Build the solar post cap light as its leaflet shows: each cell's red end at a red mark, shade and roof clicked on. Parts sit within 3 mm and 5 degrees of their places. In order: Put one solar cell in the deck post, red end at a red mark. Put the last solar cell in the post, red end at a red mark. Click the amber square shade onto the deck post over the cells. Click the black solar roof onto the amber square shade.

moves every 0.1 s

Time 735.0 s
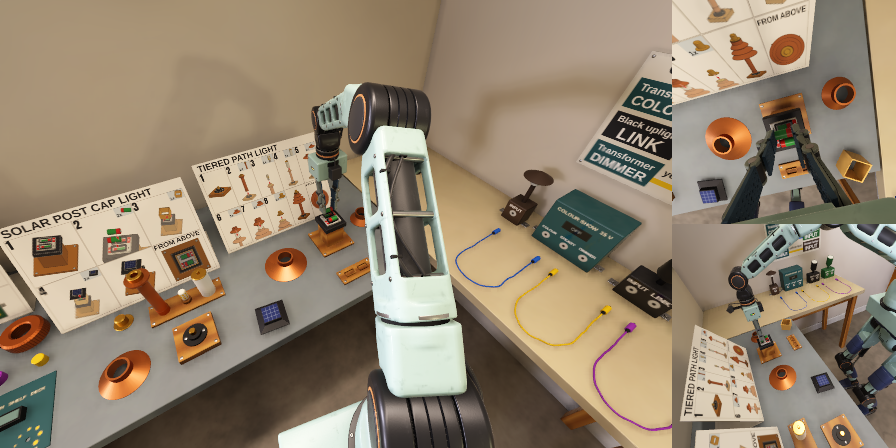C545 R492651415499600499585501553028e516545338

R500504502501500500500
hold
hold
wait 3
R500501500
R500503500
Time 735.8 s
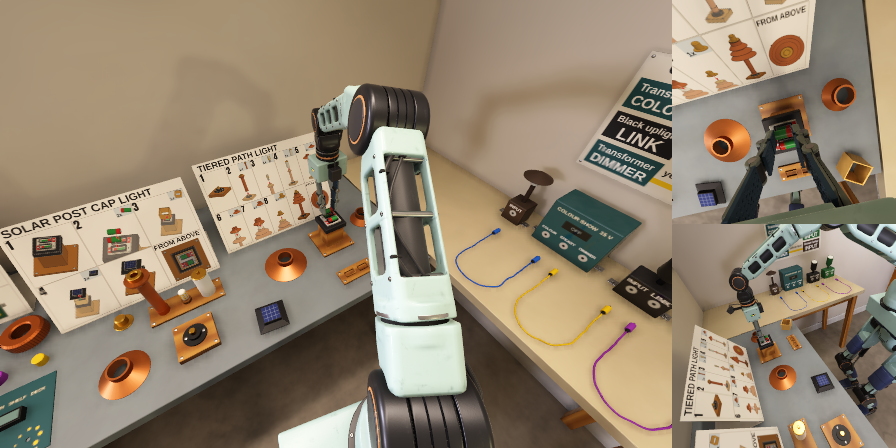C545 R492652415500600500585501553028e516546338

R500505500500499500500
R500505499
R500505499
R500504500
R500503501
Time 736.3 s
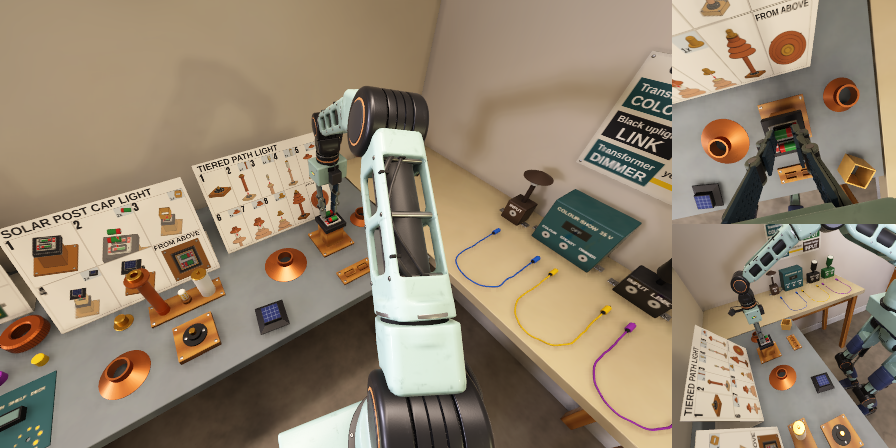C545 R492654415500600500584501554028e516547339

R500503500
R500502500
hold
hold
R500500500500500500510
R500500500500500500506
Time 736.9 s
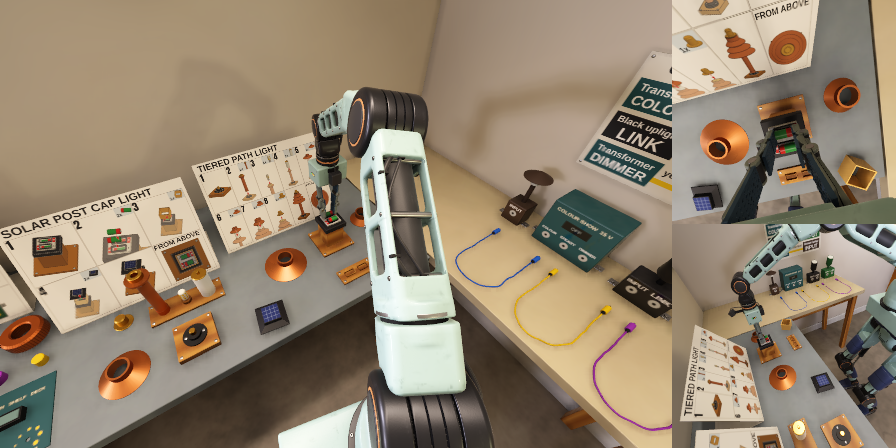C545 R492655415500600500584501554029e516547339

hold
hold
hold
hold
R500490500
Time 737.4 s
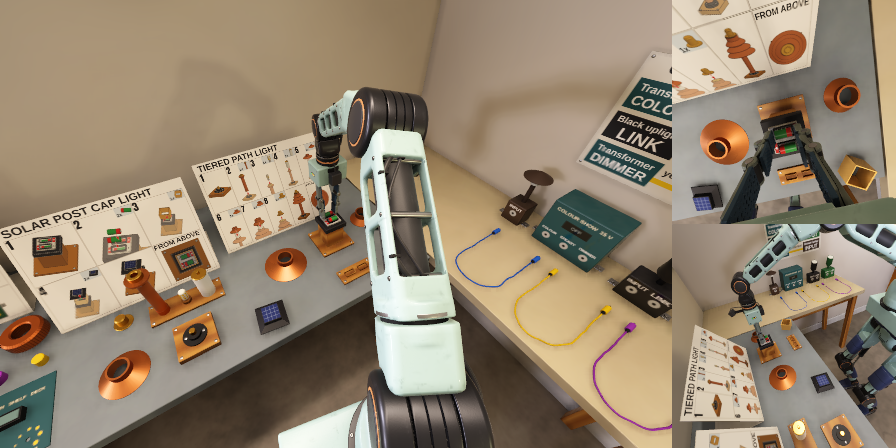C545 R492655415500600500584501554034e516547339

R502481499500501500510
R515482494500504500500
R531490488500507500519
R544497484500510500500
R550502482500512500511
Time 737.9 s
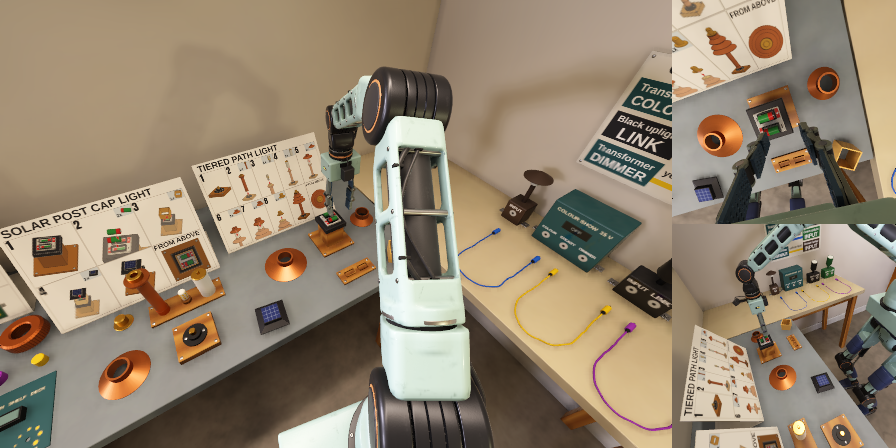C545 R504649411500600500589500545053e521539334

R552505481500513500500
R552505481499513500514
R552505481499513500500
R551506481500514500505
R550510482500514499500
